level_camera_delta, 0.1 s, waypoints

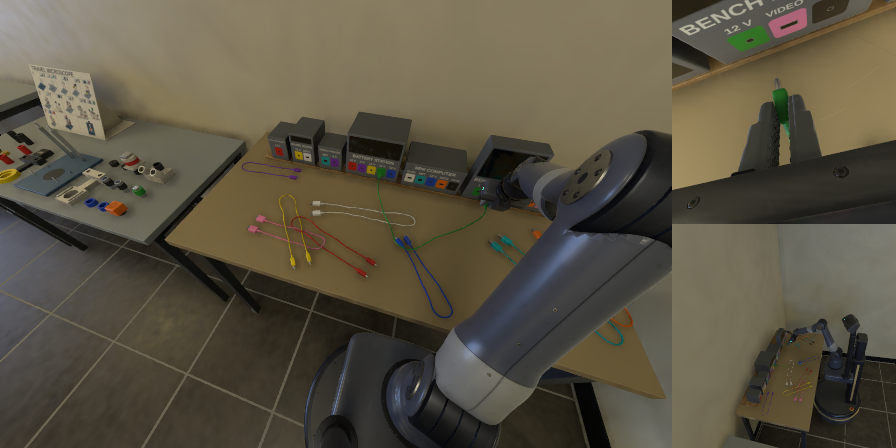R 477 518 484, 18 87 46, 93 0 -36, 11. Base. Camera 593, 0 79 61, 100 0 0

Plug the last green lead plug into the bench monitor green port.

R509514530500493500489 B500500500
